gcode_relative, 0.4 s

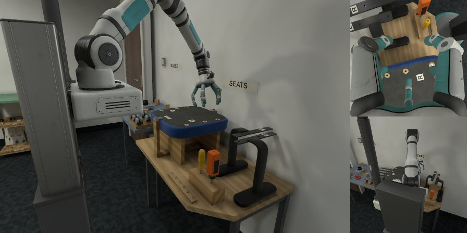R 591 110 382, -6 -38 -92, -37 87 -33, 114, tips 0 -66 147, 61 -20 147, 38 52 147, -38 52 147, -61 -20 147. Base. Camera -23 -681 608, 45 84 -30, 88 -47 1

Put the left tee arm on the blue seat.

G91 G1 X77.5 Y-35.6 Z-25.8 A-10.6 B4.5 C9.4 S110.1
M100 (thumb) 0.0 -0.4 -0.8
M100 (index) 0.3 -0.1 -1.0
M100 (middle) 0.0 0.2 -1.0
M100 (ring) 0.0 0.2 -1.0
M100 (little) -0.3 0.0 -1.0
